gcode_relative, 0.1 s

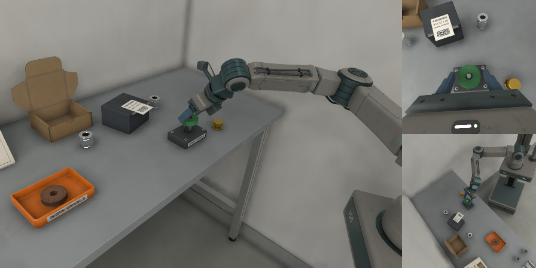R 658 -269 92, 54 -24 -81, -42 -91 -1, 68. Camera 484 561 575, 13 -83 -54, -97 -23 12

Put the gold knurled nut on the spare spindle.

G91 G1 X-5.8 Y-8.3 Z13.5 A0.9 B1.8 C0.0 S67.6
